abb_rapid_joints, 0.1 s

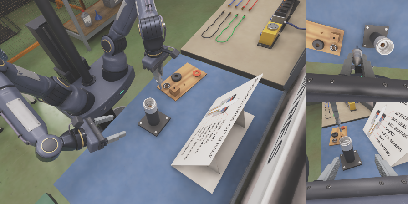R joints 11 15 -8 100 49 72 -116, 467 -184 245, 24 86 -45, 96 -27 0, 80. L joints 4 30 45 83 -37 90 44, 456 96 250, 0 1 -100, 0 -100 -1, 19. Torso joints 506. Base. Camera 850 -328 832, -45 41 -79, 79 60 -14
T_ROB_R: MoveAbsJ [11.2,15.4,-8.3,100.3,49.1,72.1,-115.9], vmax, fine, tool0;
T_ROB_R: g_MoveTo 79.6;
T_ROB_L: MoveAbsJ [4.0,30.4,45.1,82.8,-36.7,89.8,44.1], vmax, fine, tool0;
T_ROB_L: g_MoveTo 18.6;
Set_torso [505.7];
Set_base [0.0,0.0,0.0];

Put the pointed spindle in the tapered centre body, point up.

T_ROB_R: MoveAbsJ [11.2,15.4,-8.3,100.3,49.1,72.2,-115.8], vmax, fine, tool0;
T_ROB_L: MoveAbsJ [-4.7,35.0,44.9,75.2,-37.8,94.7,49.0], vmax, fine, tool0;
T_ROB_L: g_MoveTo 10.4;
Set_base [0.2,-0.2,0.0];
